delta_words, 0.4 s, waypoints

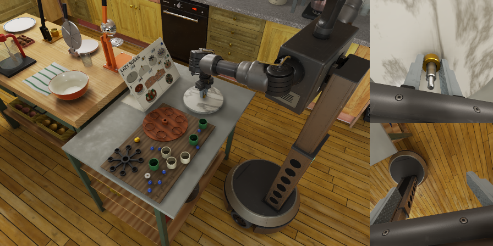R 634 638 1441, 0 100 0, 68 0 73, 110. L 119 1092 1215, 0 100 0, 76 0 65, 27. Base. Camera 1138, 0 75 67, 100 0 0

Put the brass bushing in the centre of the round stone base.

R right 0 L down 9 tipaway 0 open 12 B500500500
